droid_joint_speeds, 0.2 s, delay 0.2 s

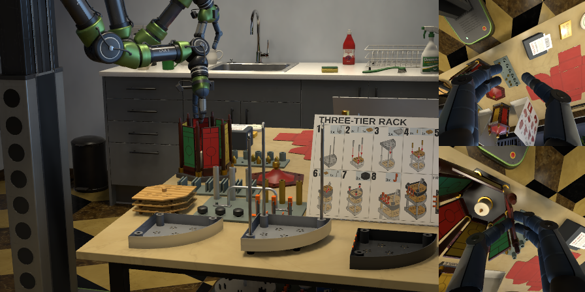R joints -50 24 66 -31 -101 -74, 443 153 185, -7 12 -99, -51 85 14, 0, tips 0 -6 144, 12 8 146, -12 9 146. L joints 22 3 136 -24 -105 -155, 404 400 414, 0 -1 -100, 49 87 0, 33, tips 0 25 145, 12 -24 146, -12 -25 146. Torso joints 835. Base. Camera 1209 -2120 639, -29 93 -22, 96 29 -2

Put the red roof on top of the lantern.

[0.00, 0.00, 0.12, -0.02, -0.10, -0.06, 1.00, 0.000, 0.000, 0.000, 0.000, 0.000, 0.000, 0.000, 0.000, 0.000, 0.00, 0.00, 0.00, 0.00, 0.00, 0.00, 0.74, 0.000, 0.000, 0.000, 0.000, 0.000, 0.000, 0.000, 0.000, 0.000, 0.000, 0.000, 0.000, 0.00]
